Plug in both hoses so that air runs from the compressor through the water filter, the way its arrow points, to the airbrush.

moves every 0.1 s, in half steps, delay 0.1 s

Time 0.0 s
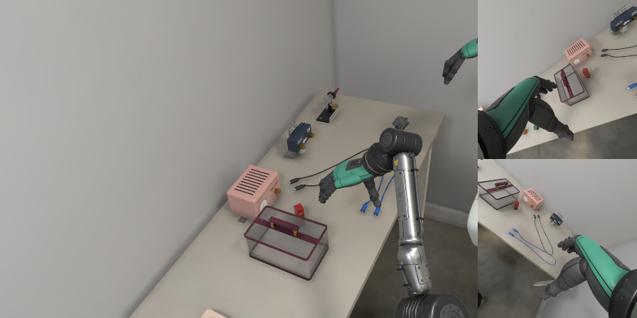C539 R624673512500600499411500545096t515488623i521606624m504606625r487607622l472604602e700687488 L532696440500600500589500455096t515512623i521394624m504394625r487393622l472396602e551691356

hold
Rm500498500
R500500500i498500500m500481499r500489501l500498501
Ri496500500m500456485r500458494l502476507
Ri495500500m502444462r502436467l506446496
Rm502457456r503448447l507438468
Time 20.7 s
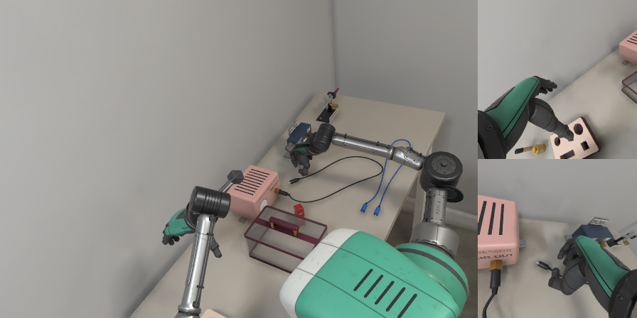C539 R505757536484598494464500593011t517528607i518565607m507544574r490541566l478539559e597719474 L442696418500600500580499441096t515512623i521394624m504394625r487393622l472396602e446691332

R499554498
R499542498
R500524500
R500510500
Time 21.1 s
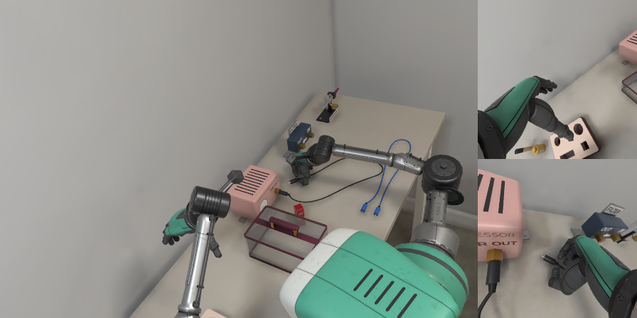C539 R505766536484598494464500593011t517528607i518565607m507544574r490541566l478539559e597722475 L441696418500600499580499441096t515512623i521394624m504394625r487393622l472396602e446691332

hold
Rt500501500
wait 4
Rt500505500i500495500
hold
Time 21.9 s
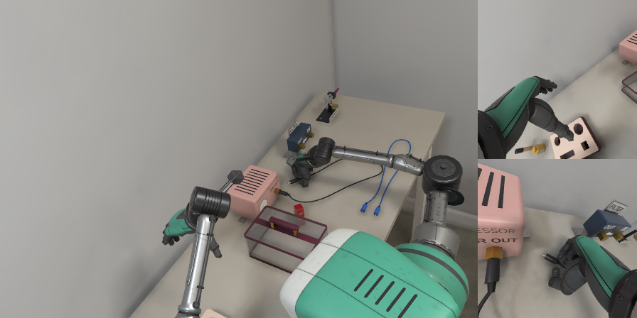C539 R505766536484598494464500593010t517529606i518565607m507544574r490541566l478539559e597722475 L442696418500600500580499441096t515512623i521394624m504394625r487393622l472396602e446691332

hold
Ri501495500
Ri501495500
Rt500501500
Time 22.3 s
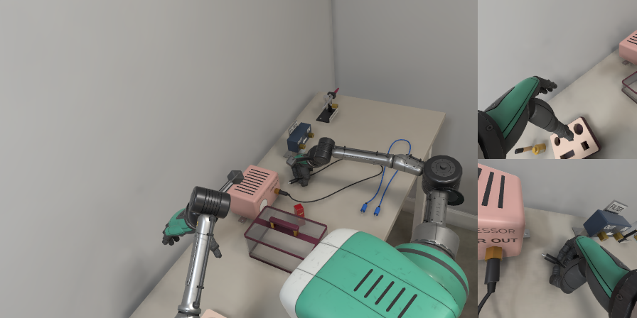C539 R505767536484598494464500593002t517534606i518559608m507544574r490541566l478539559e597722475 L442696418500600500580499441096t515512623i521394624m504394625r487393622l472396602e446691332

Rt500503500i500495500
Ri500495500
Rt500503501
Rt500501499i500499499
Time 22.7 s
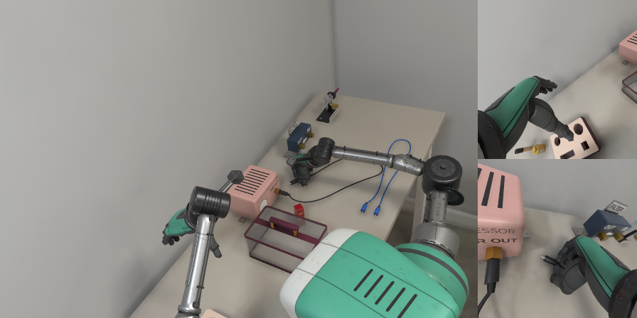C539 R505766536484598494464500593000t517535606i519554608m507544574r490541566l478539559e597722475 L442696418500600500580500441096t515512623i521394624m504394625r487393622l472396602e446691332

Rt501504498i501496497m500500497r500500498l501500498
Rt501508496i502493495r500500497
Rt501509496i502491495m500500497l501501497
Rm500500497r500500497
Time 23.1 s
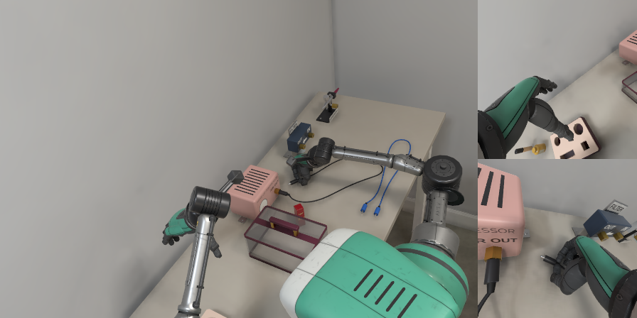C539 R505767536484598494464500593000t518536605i520553607m507544572r490541564l479539557e597722475 L442696418500600499580499441096t515512623i521394624m504394625r487393622l472396602e446691332

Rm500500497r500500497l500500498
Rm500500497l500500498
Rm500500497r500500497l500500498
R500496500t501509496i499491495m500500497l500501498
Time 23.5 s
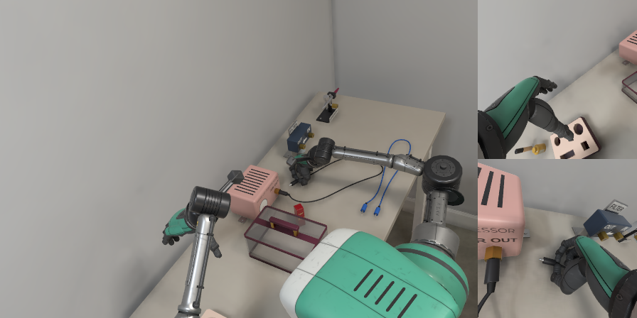C539 R505767536484598494464500593000t518537605i522553607m507544568r490540561l479540555e597722475 L442696418500600500580499441096t515512623i521394624m504394625r487393622l472396602e446691332

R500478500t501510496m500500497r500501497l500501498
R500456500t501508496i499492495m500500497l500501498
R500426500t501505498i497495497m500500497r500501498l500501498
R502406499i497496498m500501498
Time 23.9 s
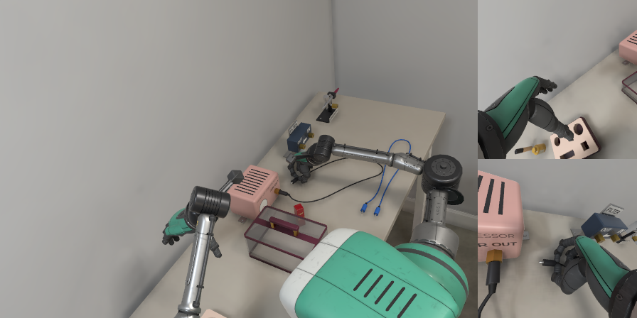C539 R505761536484598494464500593000t516537605i523552607m507544564r490541558l478541552e597720474 L441696418500600499580499441096t515512623i521394624m504394625r487393622l472396602e446691332

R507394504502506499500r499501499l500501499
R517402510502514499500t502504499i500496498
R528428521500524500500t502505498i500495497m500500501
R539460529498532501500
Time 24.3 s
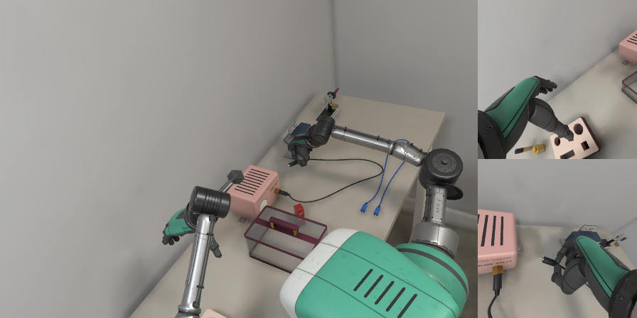C539 R507742537483598496470499595000t516537606i520553608m507545563r490542556l478542551e595712473 L441696418500600499580499441096t515512623i521394624m504394625r487393622l472396602e446691332

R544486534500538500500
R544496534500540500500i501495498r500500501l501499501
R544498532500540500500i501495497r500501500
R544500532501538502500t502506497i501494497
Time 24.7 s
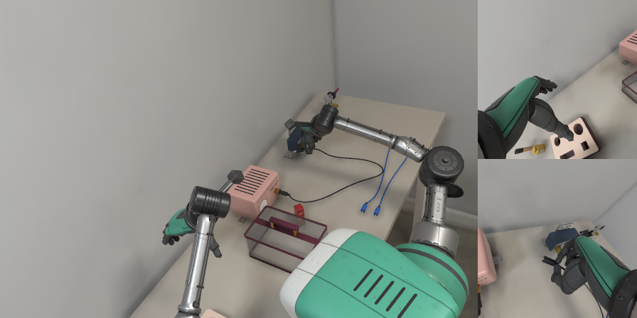C539 R516739544482598499495500600000t517537606i519552608m507544564r490542557l478542551e595711472 L442696418500600499580499441096t515512623i521394624m504394625r487393622l472396602e446691332

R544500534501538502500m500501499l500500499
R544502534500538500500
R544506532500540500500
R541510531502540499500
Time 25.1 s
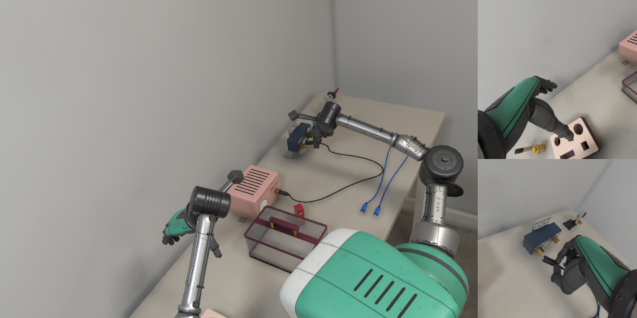C539 R525739551482598504522500598000t517537606i519552608m507545563r490543557l478541551e594710472 L442696418500600499580499441096t515512623i521394624m504394625r487393622l472396602e446691332

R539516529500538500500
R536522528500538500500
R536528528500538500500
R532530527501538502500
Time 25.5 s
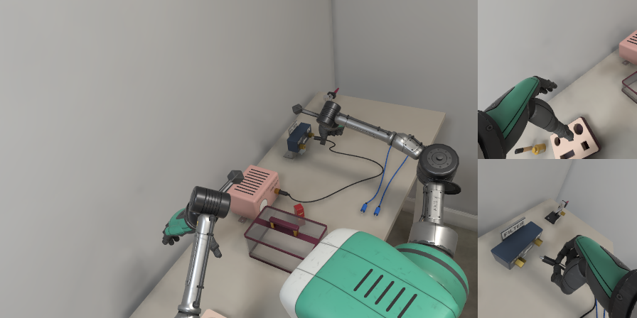C539 R533743557483598509547500588000t517537606i519552608m507545563r490543557l478541551e591709473 L442696418500600499580499441096t515512623i521394624m504394625r487393622l472396602e446691332

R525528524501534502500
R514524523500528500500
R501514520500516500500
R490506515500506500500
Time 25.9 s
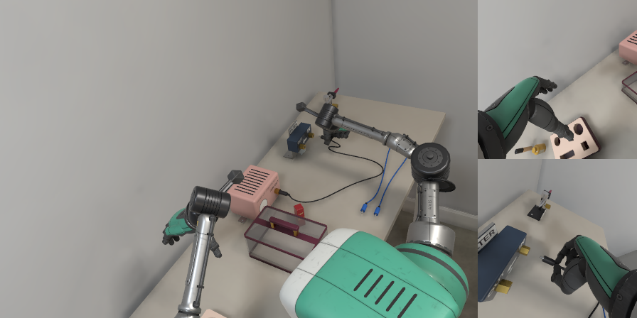C539 R537748562485598513565500576000t517537606i519552608m507545563r490543557l478541551e586708474 L442696418500600499580500441096t515512623i521394624m504394625r487393622l472396602e446691332

R490500509
hold
hold
hold
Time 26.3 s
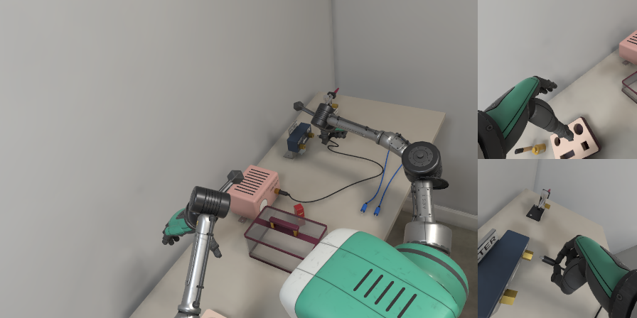C539 R536748563485598513566500575000t517537606i519552608m507545563r490543557l478541551e584707474 L442696418500600499580499441096t515512623i521394624m504394625r487393622l472396602e446691332

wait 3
R494498502499492498500
R489498505499482496500
R485498506497484497500
R489498505498492499500
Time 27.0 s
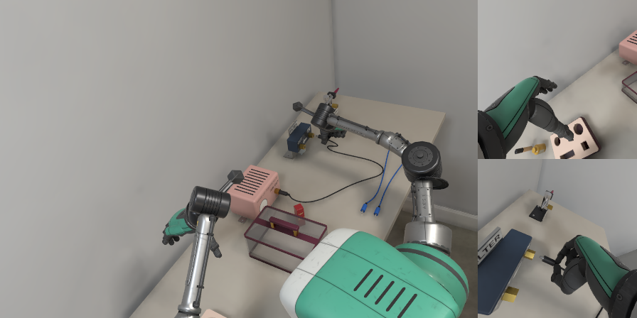C539 R534748564486598512560499580000t517537606i519552608m507545563r490543557l478541551e583707475 L441696418500600499580499441096t515512623i521394624m504394625r487393622l472396602e446691332

R489498505
R488498503
R486500504502502499500
R486498504502504499500
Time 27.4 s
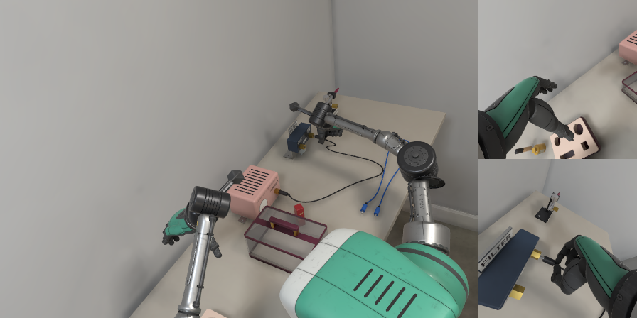C539 R532748565486598510559500581000t517536606i519552608m507545563r490543557l478541551e580707475 L442696418500600499580499441096t515512623i521394624m504394625r487393622l472396602e446691332

R485498504500504500500t502508497i502493496r500500499
R484498502t502509496i502492495
Rt503510495i502491494
Rt502511494i500489493
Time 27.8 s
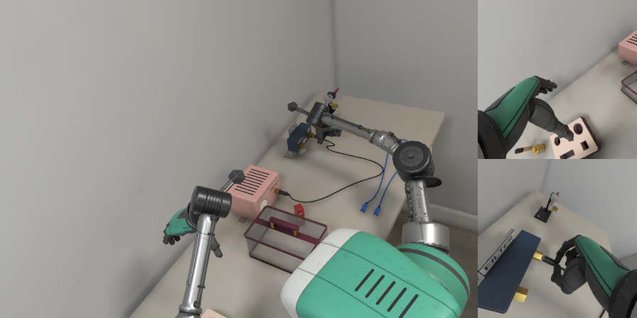C539 R532749565487599511562500579000t517537607i522553609m507545563r490543556l478541551e578706475 L442695418500600500580500440096t515512623i521394624m504394625r487393622l472396602e446691332

Rt502512493i500488492
hold
R490498503
R488498503500500500500t503515491i503485490
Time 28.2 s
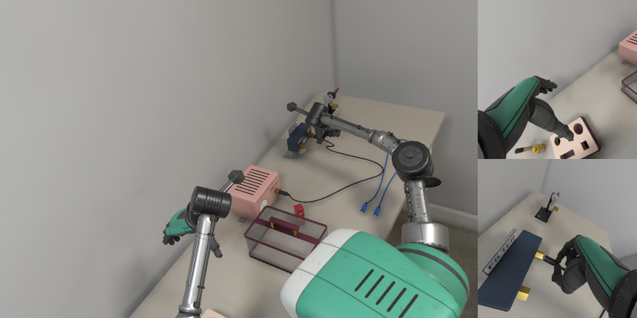C539 R531748565487599511561500579000t516538607i519553609m507545563r490543556l478541551e578706475 L442695418500600500580500441096t515512623i521394624m504394625r487393622l472396602e446691332

R483498507500502500500t504516490i504484489
R477496508
R473496509502502501500
R469496508502502501500
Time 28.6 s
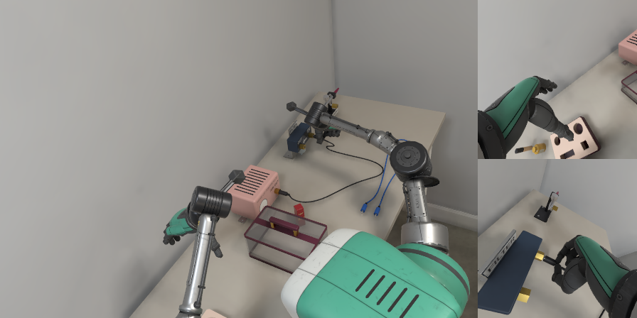C539 R531748566487599511563500578000t515538607i519553609m507545563r490543556l478541551e576706475 L442695418500600500580500441096t515512623i521394624m504394625r487393622l472396602e446691332

R467498509502502501500
R469498508500502500500
hold
R473500507
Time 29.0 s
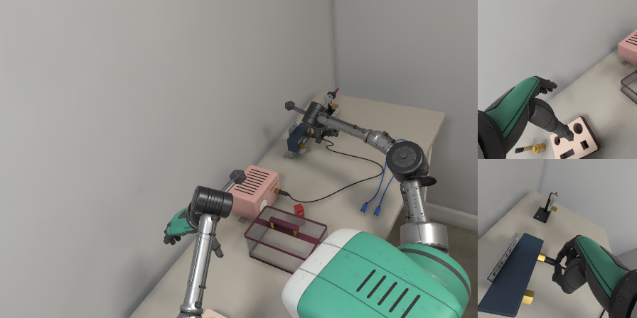C539 R530748566488599511565500576000t515538606i519554609m507545563r490543556l478541551e573706476 L443695418500600500580500440096t515512623i521394624m504394625r487393622l472396602e446691332

hold
hold
R481500505502494501500t505514491i504484489l500501500
R491500504502490501500t504512493i503486491
R499500502500488500500t504511494i503487492
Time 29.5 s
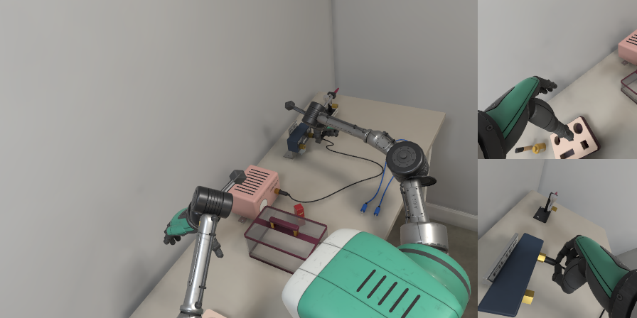C539 R530748566487598512563499577000t515538607i519554609m507545563r490543556l478542551e575706476 L442695418500600500580500441096t515512623i521394624m504394625r487393622l472396602e446691332

R502500501500490500500t504510494i503488492
R504500499500492500500t503509495i502489493
R504500499500494500500
Rt503509495i502490494
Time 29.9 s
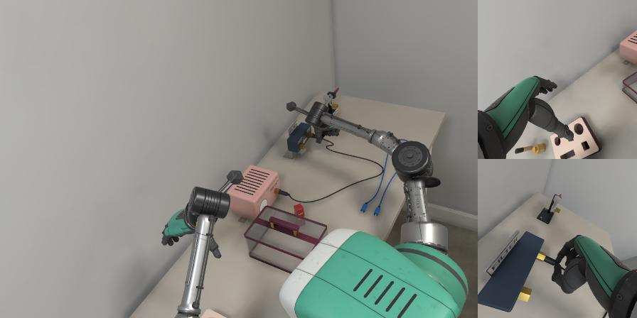C539 R530748566486598511559500581000t517538607i520554609m507545563r490543556l478542551e579707475 L441696418500600499581499441096t515512623i521394624m504394625r487393622l472396602e446691331

Rt502509495
Rt501507496i500491495
Rt501505497i501494496
Rt501504498i501494497m500499501r500500501l501499501
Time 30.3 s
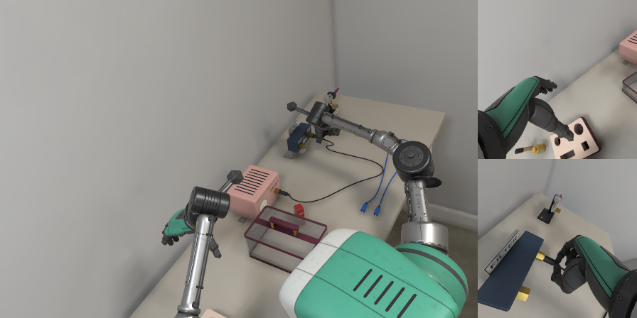C539 R531748566486598510558500581000t517537607i519553609m507545563r490543556l478542551e579707475 L441696418500600499581499441096t515512623i521394624m504394625r487393622l472396602e446691332

Rt501504498i501496497
R500500500t500499499i499503498m500499505r500498503
Rt500494501i499510499m500500506r500499505l501498505
R502500499t500492500i498512500m500500506r500498508l501498508
R506488498t500492500
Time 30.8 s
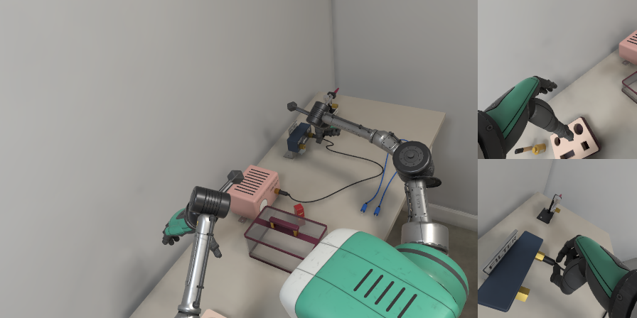C539 R531748566486598510559500581005t517532607i518561608m507544569r490541561l479539555e579707475 L442696418500600499580499441096t515512623i521394624m504394625r487393622l472396602e446691332

R505466497t500496499m499499505r500499504
R510456483500492500500r500500502
R519464462499480498500
R531482446500468500500
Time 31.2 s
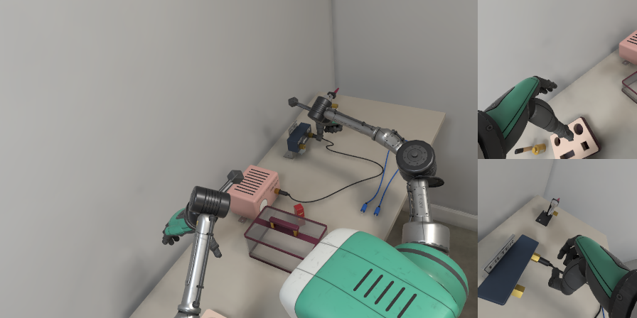C539 R533742563486599510554500584011t518528606i517565608m506543574r490540566l479539559e584706474 L441696418500600499580499441096t515512623i521394624m504394625r487393622l472396602e446691332

R534494439500462500500
R531502436500462500500
R528504435499462498500
R528504435499460498500
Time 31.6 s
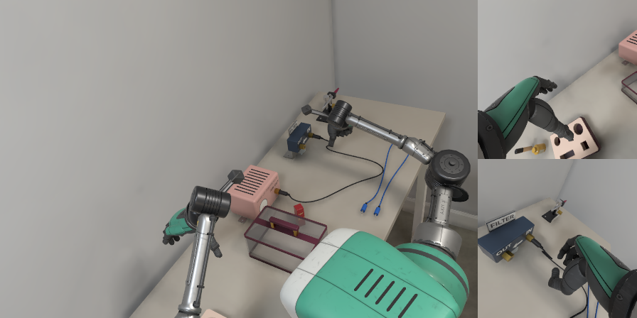C539 R539741550484598506530499595011t518528606i517565608m506543574r490541566l479539559e603720472 L442696418500600499580499441096t515512623i521394624m504394625r487393622l472396602e446691332

R531504436500460500500
R531504436500460500500e500642500
R531506436498462499500
R533506436497462497500
